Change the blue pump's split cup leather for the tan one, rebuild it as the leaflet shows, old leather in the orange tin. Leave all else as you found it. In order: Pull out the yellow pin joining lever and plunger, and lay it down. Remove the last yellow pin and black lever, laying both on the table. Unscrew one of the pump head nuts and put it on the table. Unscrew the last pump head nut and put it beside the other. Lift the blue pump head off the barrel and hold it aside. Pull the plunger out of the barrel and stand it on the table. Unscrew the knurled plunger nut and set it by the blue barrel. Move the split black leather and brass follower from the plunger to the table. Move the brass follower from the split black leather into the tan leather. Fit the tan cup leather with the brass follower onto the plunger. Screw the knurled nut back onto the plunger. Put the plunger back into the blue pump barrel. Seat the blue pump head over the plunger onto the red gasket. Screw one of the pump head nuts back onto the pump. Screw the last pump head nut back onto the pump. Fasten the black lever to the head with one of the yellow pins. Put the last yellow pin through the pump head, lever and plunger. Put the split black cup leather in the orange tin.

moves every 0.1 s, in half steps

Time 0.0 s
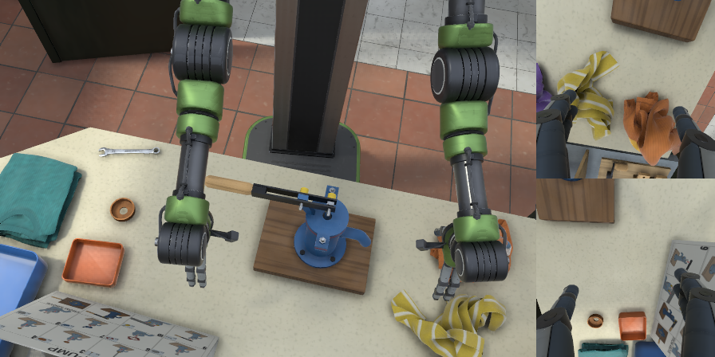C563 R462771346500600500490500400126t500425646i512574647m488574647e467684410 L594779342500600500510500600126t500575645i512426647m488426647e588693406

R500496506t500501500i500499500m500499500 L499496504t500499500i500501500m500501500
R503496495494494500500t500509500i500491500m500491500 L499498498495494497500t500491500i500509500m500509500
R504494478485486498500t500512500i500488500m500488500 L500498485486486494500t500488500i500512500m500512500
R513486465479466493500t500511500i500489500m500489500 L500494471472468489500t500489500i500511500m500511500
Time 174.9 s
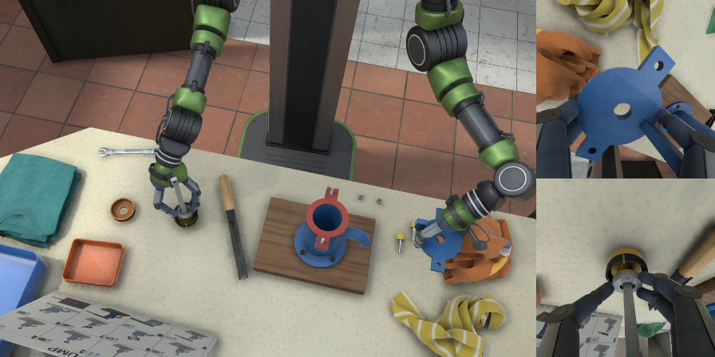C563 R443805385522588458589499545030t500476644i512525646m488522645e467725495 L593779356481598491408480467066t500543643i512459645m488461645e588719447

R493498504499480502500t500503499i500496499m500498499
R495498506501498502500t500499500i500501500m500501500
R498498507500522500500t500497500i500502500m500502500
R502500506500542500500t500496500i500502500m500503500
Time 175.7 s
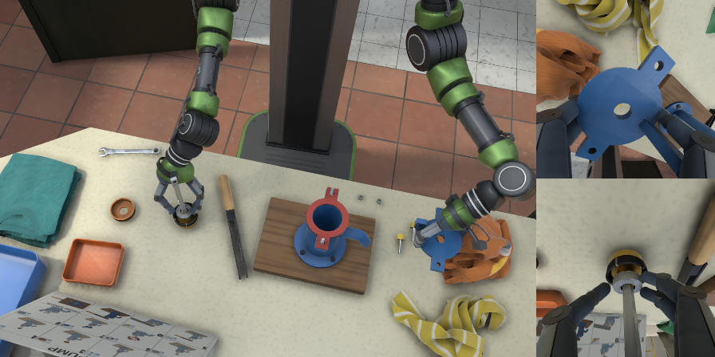C563 R443805386503589454600499505040t500471644i512530647m488527645e467725494 L592779356482598491408480467066t500543643i512459645m488461645e588719447

R505498496499628502500t500498501i500501500m500503501
R505496494501640502500
R507498494501650502500m500502500
R507496496502650499500t500504500i500495500m500497500
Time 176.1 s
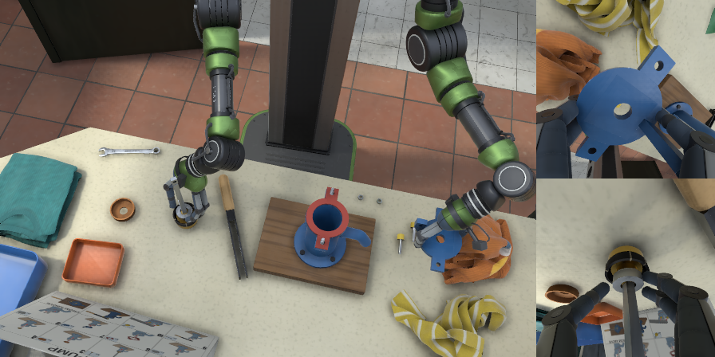C563 R443805385470588463576499436044t500469645i512531647m488529646e469723478 L592779356482598491408480467066t500543643i512459645m488461645e588719447

R505496496502634501500i500499500m500496500
R502494499504610499500t500504500
R501494502504576499500t500504500m500496500
Rt500499500i500499500m500499500
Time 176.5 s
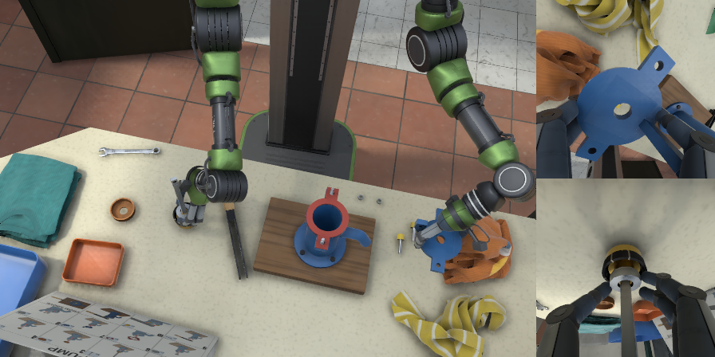C563 R443805385454588485530499405037t500473645i512529647m488525646e470714453 L592779356482598491408480467066t500543643i512459645m488461645e588719447

R500498506501502498500t500504499i500496499m500498500
R500498506501462498500t500510497i500491498m500495498
R498500509499418498500t500512497i500490498m500493498
R495500510500384500500t500511497i500490498
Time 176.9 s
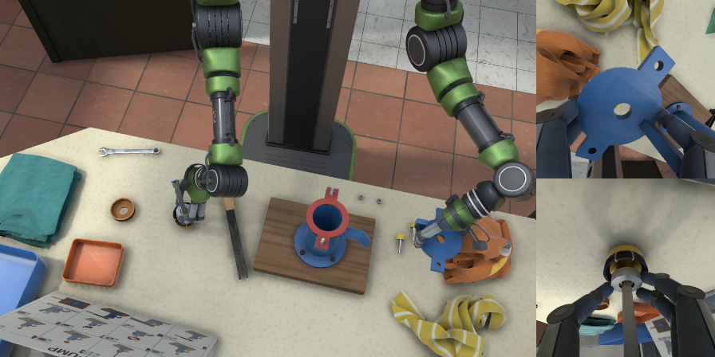C563 R443805385460589477549499413031t500476645i512527646m488520645e470716458 L593779356481598491408480467066t500543643i512459645m488461645e588719448

R493500510498360501500t500511496i500489497m500495499
R491498511499350502500t500512496i500488497m500495499
R491498513499352504500t500512496i500487497
R491498511499358504500t500513496i500485496m500493498
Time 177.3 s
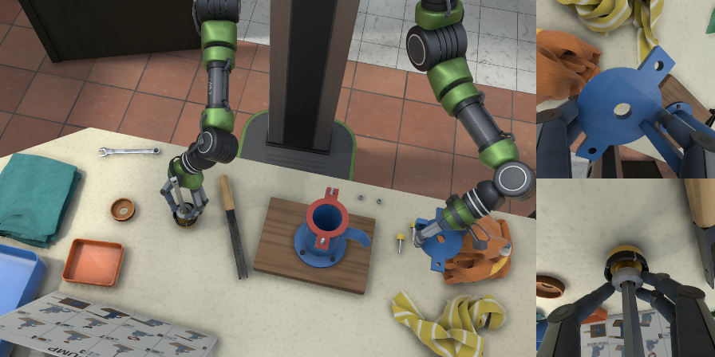C563 R443805385489589455596498472030t500477644i512528646m488520645e468724483 L593779356481598491408480467066t500543643i512459645m488461645e588719447

R491498511499374504500m500492498
R493498510499390504500
R492498509497408503500
R492500507497422503500
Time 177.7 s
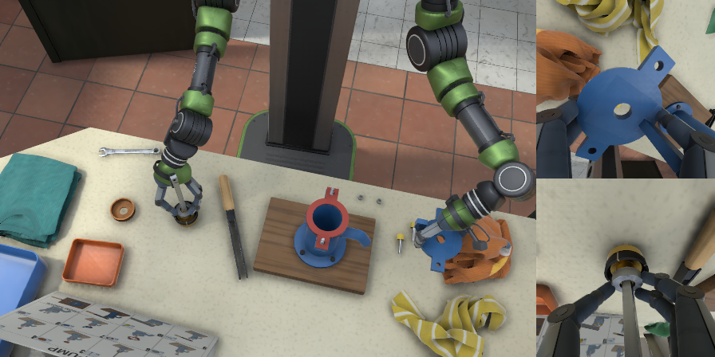C563 R443805385516589456595498530029t500477644i512527646m488519644e467725495 L593779356481598491408480467066t500543643i512459645m488461645e588719447

R491500505497442503500
R491500505497458503500
hold
hold
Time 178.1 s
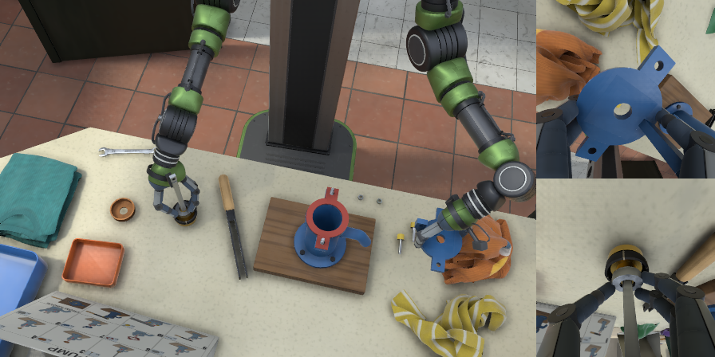C563 R443805386524588460586499550029t500478644i512527646m488519644e467725495 L593779356481598491408480467066t500543643i512459645m488461645e588719447

hold
R497500503
Ri500484496m500494499
hold
Rt500509498i500487497m500495499
R496500507500504500500t500503499i500496499m500498499
R498500513500510500500t500499500i500501500m500501500
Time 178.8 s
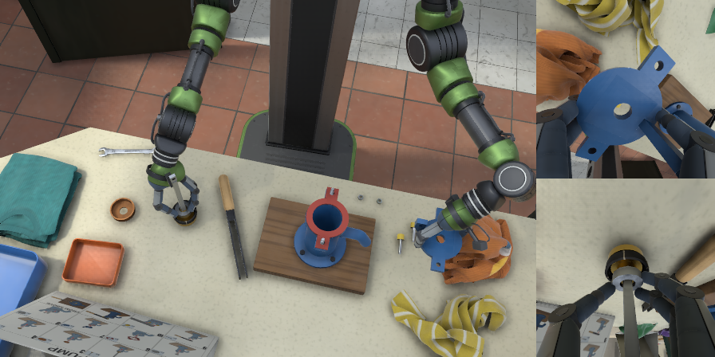C563 R443805386524588460586500551029t500477644i512528647m488519645e467725495 L593779356481598491408480467066t500543643i512459645m488461645e588719447

R500500515500526500500t500498500i500502500m500502500
R501500512500544500500t500497500i500503500m500504500
R505500509500562500500t500497500i500504500m500505500
R504500505500576500500t500498500i500502500
